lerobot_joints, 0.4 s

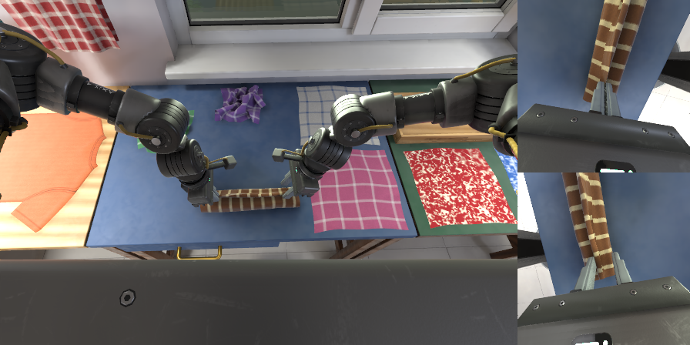R joints 75 25 -111 108 -47 -16 70, 410 -78 822, -2 35 -94, 100 8 0, 30. L joints 82 22 -122 116 -50 -22 91, 386 122 825, 1 -17 -98, -100 -8 0, 2. Torso joints 798. Base. Head 0 62. Camera 115 0 1474, 47 0 -88, 0 -100 0
{"right_j1.pos": 74.8, "right_j2.pos": 25.0, "right_j3.pos": -111.3, "right_j4.pos": 108.3, "right_j5.pos": -46.9, "right_j6.pos": -16.1, "right_j7.pos": 70.4, "right_grip.pos": 27, "left_j1.pos": 82.2, "left_j2.pos": 21.6, "left_j3.pos": -121.7, "left_j4.pos": 115.9, "left_j5.pos": -50.3, "left_j6.pos": -21.7, "left_j7.pos": 91.4, "left_grip.pos": 2, "t1.pos": 797.5, "forward.pos": 0.0, "left.pos": 0.0, "turn_left.pos": 0.0, "pan.pos": -0.1, "tilt.pos": 61.9}

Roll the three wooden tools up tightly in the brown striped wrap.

{"right_j1.pos": 75.7, "right_j2.pos": 21.1, "right_j3.pos": -111.4, "right_j4.pos": 109.0, "right_j5.pos": -50.6, "right_j6.pos": -18.4, "right_j7.pos": 76.4, "right_grip.pos": 31, "left_j1.pos": 82.2, "left_j2.pos": 21.6, "left_j3.pos": -121.7, "left_j4.pos": 115.9, "left_j5.pos": -50.3, "left_j6.pos": -21.6, "left_j7.pos": 91.3, "left_grip.pos": 4, "t1.pos": 797.5, "forward.pos": 0.0, "left.pos": 0.0, "turn_left.pos": 0.0, "pan.pos": -0.2, "tilt.pos": 62.0}
